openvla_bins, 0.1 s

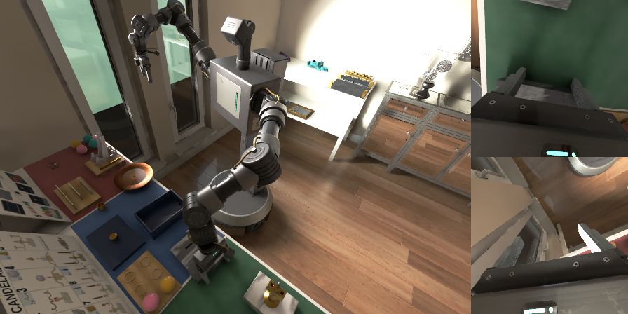R -533 -479 1300, -5 74 67, 57 57 -59, 110. L -66 396 766, 17 85 50, -67 47 -57, 90. Camera 833, 5 -74 -67

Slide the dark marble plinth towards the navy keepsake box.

128 128 128 128 128 128 255 121 123 133 128 128 128 209
